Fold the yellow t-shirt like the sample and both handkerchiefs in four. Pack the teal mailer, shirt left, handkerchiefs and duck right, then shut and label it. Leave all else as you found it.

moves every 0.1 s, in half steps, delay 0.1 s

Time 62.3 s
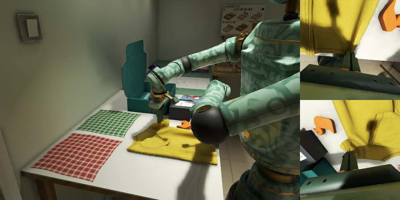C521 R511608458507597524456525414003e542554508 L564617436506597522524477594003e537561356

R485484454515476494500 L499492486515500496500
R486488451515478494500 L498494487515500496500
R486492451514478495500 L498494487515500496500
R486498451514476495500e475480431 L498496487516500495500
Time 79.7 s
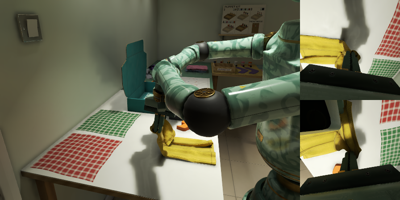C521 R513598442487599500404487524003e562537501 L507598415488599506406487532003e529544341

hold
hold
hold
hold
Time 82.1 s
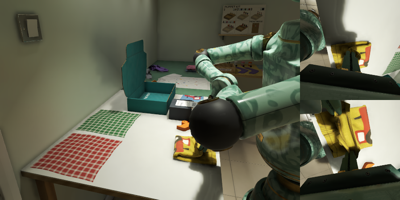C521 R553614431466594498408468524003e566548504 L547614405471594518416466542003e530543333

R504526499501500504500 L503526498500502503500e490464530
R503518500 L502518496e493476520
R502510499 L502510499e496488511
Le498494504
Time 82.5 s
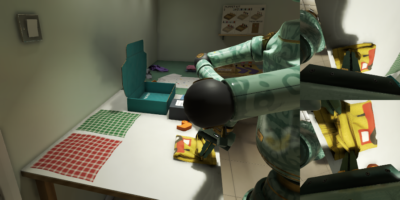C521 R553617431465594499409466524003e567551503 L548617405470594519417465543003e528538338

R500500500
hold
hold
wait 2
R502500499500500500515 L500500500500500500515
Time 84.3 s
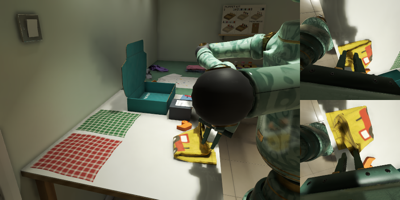C521 R557601435476597491405479524022e569539512 L549602399483597519421475555022e530530325

hold
hold
hold
hold
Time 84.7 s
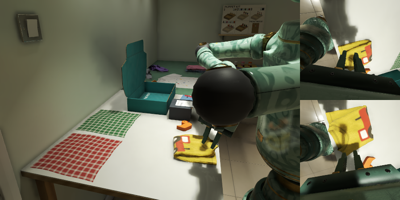C521 R557602435476597491405479524022e569540512 L549602399483597519421475555022e530530325

hold
hold
hold
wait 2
R496498505 L500500503
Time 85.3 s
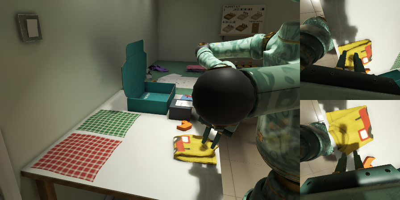C521 R557602435476597491405479524022e569540512 L549602399483597519420475555022e530530325

R494496512500502497503 L500502507499502498496
R487494522502502493500 L501504514495502496500
R481492532503500490500 L500508520494502495494
R474490542503500488500 L500512527491504492500
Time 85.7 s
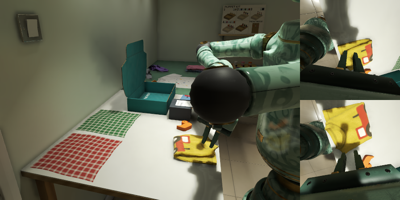C521 R554600441481598493404483524025e572537515 L549603403486598516421480557012e529530329

R469490548505502486503 L501514532488504491496
R466488551506502485500 L501516534487506490500
R464488549507502482500 L500520533486506488493
R467488542507502482500 L500522527485506486500
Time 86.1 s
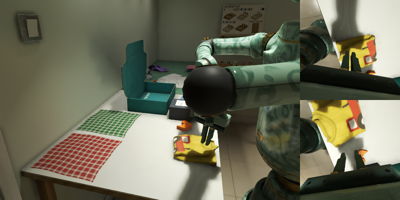C521 R547598450491600497403492525028e575533520 L549607409494600508422490561000e527532340

R468490537505502484500 L501522522486504488500
R470492530504502489500 L502526513492502493500
R474494522504500495503 L503530508496502498500e502512519
R475494516 L502534506
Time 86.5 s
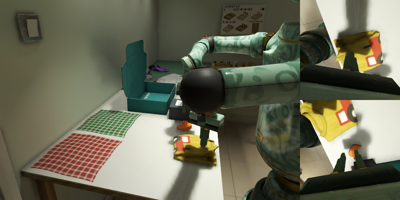C521 R540597457500600500403500525031e575531520 L549613413500600500423500564000e528535347

R476494515 L502534506500500500500
R481496512 L502530503
R484496509 L501522502
R491496504 L502512499500504500500
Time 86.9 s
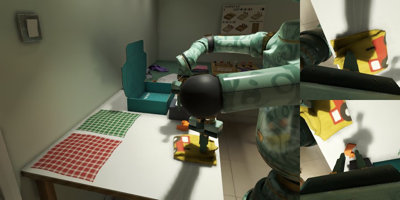C521 R537596459500600500403500525031e575530520 L550619413500600500423500564000e528539348

R494498502 L502504496500510500500
R496500501 L501500494500512500500
L501498492500512500500
R497498500 L502498486500512500500
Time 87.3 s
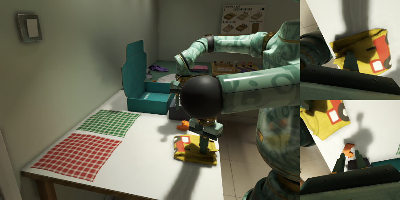C521 R536596460500600500403500525031e575530520 L550619412500600500428500569000e528539348

L502498483501514502500
L501500482500512500500
R500500500 L501500482500510500500
L501500484500510500500
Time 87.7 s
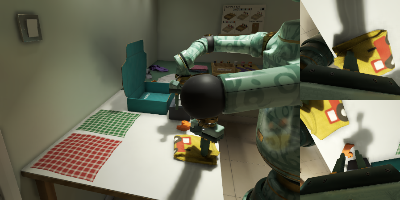C521 R535596460500600500403500525031e575530520 L550619409500600500434500575000e528537345

L500498487500508500500
L501498492
L501498494500502500500
L502500496
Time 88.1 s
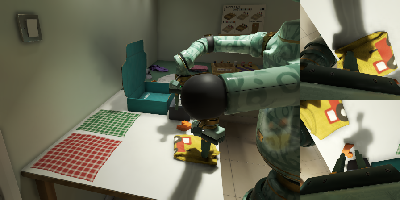C521 R535596460500600500403500525031e575530519 L550619406500600500438500578000e528537343

hold
hold
hold
R506500498
R511504494
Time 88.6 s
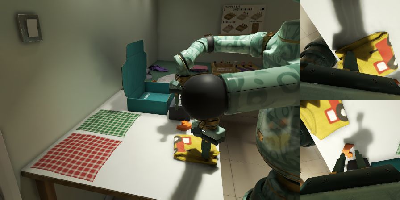C521 R535596460500600500403500525031e575530520 L550619406500600500438500578000e528537343

R520510490
R528514487500500500505
R537520482
R544524479499500498508
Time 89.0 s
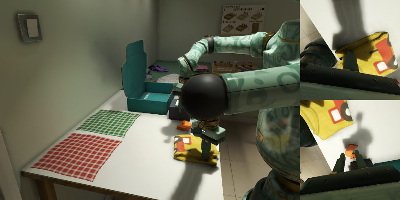C521 R541599457500600500403500525036e575532520 L550619406500600500438500578000e528537343

R548530477 L500500500
R545532476500500500500
R540532477
R537532480
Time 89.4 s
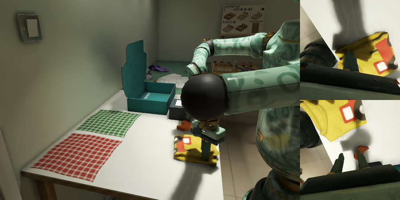C521 R550606452500600500403500525039e575536519 L550619406500600500438500578000e528537343

R533534480 L500500500
R530536483
R525536484 L500502500
R519532486
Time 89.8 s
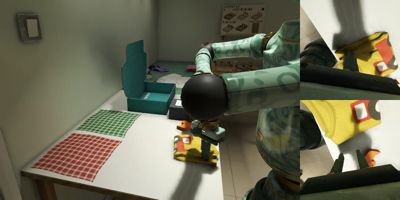C521 R556614448500600500403500525039e574542516 L550620406500600500438500578000e528537343

R512528489
R507526492 L502502499
R502526493
R501524494 L500502500
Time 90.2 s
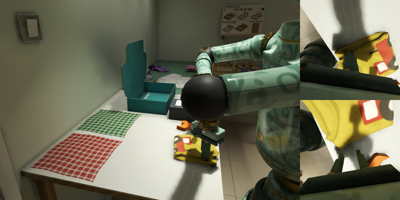C521 R557620446500600500403500526039e573546515 L550620406500600500438500578000e528537343

R499516496 L500502500
R499510496
R501504494
R501500494
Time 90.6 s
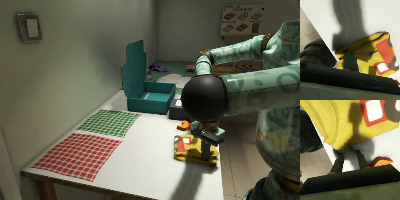C521 R557622445500600500403500526039e573548513 L550621406500600500438500578000e528538343

R500500493 L500500497
R500500490 L501500494
R499498488 L500500493
R499498488 L498498491
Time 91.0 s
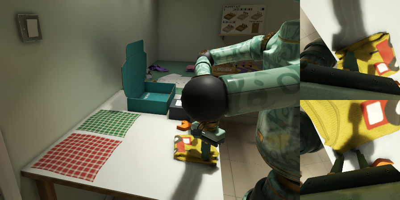C521 R557622443500600500403500525039e572548512 L550621405500600500438500578000e528538342

R499500488 L500498490
R500500487 L500500490
R498498487 L500500490
R498498487 L500500490
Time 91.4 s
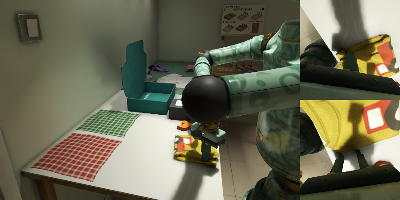C521 R557622441500600500403500526039e570549510 L549621403500600500438500578000e528537340

R497500490 L500500493
R500500493 L500498493
R501500494
L500500497
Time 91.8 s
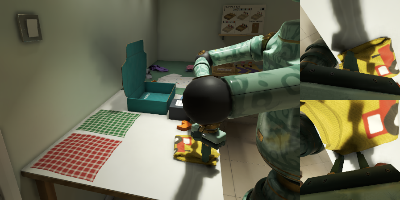C521 R556623439500600500403500525039e569549508 L549620402500600500438500578000e528537339

R500498497
hold
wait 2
R501500502 L500496500
R502500503 L502494499
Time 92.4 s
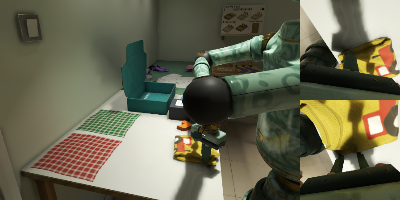C521 R556622439500600500403500525039e569549508 L549621402500600500438500578000e528537339

R502498506 L502490499
R503496508 L502486499
R503494510 L500482500
R504490512 L500478500
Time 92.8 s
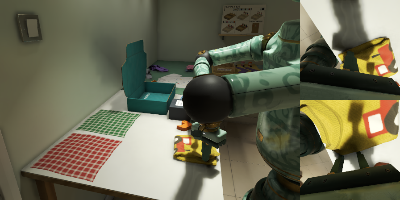C521 R557622440500600500403500526039e570548509 L549618402500600500438500578000e528535338

R504486512 L500476500e498478501
R503484510501498502500 L500474500500500500514
R498480507 L499472498500496500506
R492474503500500500500 L491468494500490500497
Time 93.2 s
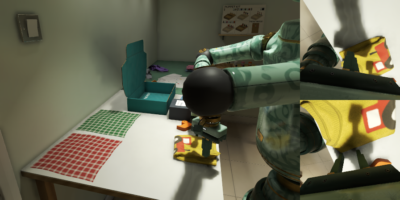C521 R557619442500600500403500525039e571546511 L549613402500600500437500578009e528531337

R480464503 L472466486500486500500
R468454507500500500497 L454466479500484500504
R454446509 L438466471500482500500
R446446511 L429466469500480500505
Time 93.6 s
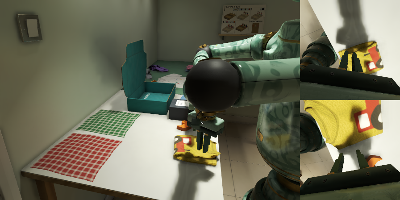C521 R552611444500600500403500525036e570539512 L542606399500600501430500571012e528526330

R440450510 L422470466498480501500
R438456511 L420476467498482501503
R440470510 L426486471500482500500
R443484508500500500497 L429492476500482500500
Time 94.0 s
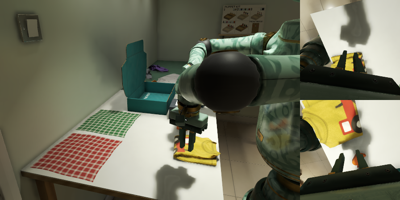C521 R539601446500600500403500525036e568533511 L526600392500600500420500560020e531523322

R442494503 L434496479498482501500
R443498501 L438498481498484501503
R442498493 L440500483501484502500
R439498489 L441500485501484502500
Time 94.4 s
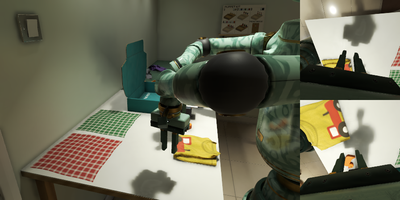C521 R527600447501600500403501525033e564533507 L512600387500600500413500550023e531524320

R434498482 L439498486500484500500e497496510
R432500479501500502497 L438498487498484501500
R431500475 L439500489498484501500
R430498470500500503500 L440500487500484500504
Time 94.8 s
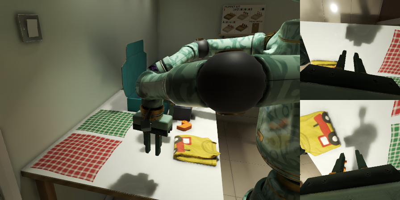C521 R511600442501600500403501525030e558534496 L497600384500600500407501538023e530524323

R433498471 L444500489501484502500
R437498473 L448500491500486503500
R446498475 L459498496500490503500
R457498480 L468498497501492502500
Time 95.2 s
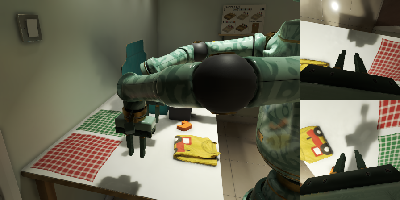C521 R499600437501600500403501525030e554536482 L487600382500600500404500529027e529525327

R472498486 L478498497500494500500
R483500490 L487498500500496500500
R492500496 L496498501
hold
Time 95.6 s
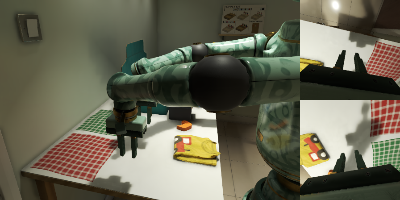C521 R494600434501600500403501525030e552536476 L483600382501600500403500525027e529526329

hold
R502498499501500502500
hold
hold
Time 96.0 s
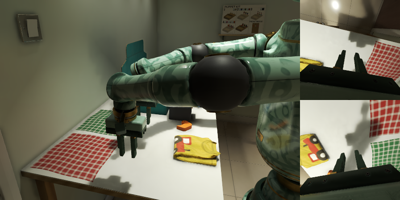C521 R494600434500600500403500525030e553536476 L483600382500600500403500525027e529526329

hold
R501500502
hold
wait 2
B501500500
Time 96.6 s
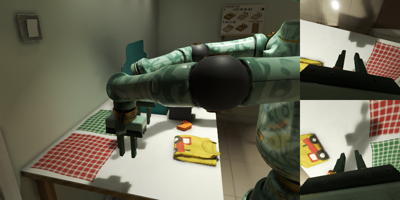C521 R494600434500600500403500525030e553536476 L483600382500600500403500525027e529526329

B503500501
B507500504
B511500507
B514500508
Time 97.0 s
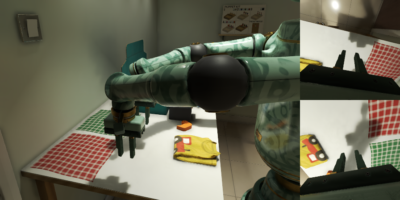C521 R490600433500600500403500523030e549536476 L480600380500600500403500524027e527526328

B516500510
B518500511
B520500512
B520500512
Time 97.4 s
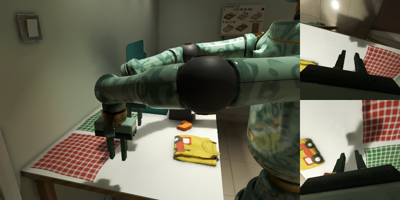C521 R482600430500600500402500521030e539536474 L474600377500600500402500521027e522526326

B520500511
B519500511
R502498499 B516500510
L503498500 B514500508
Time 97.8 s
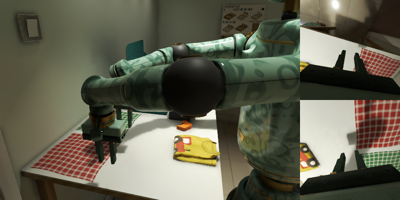C521 R474600427500600500402500517030e529536473 L467600373500600500402500518027e517526324

B511500506
B507500504
hold
hold
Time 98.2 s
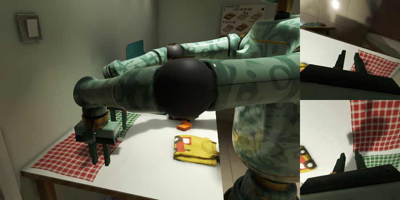C521 R470600425500600500401500516030e525536472 L464600372500600500401500517027e514525323

hold
hold
hold
R498498504500502500500 L492498506500502500500
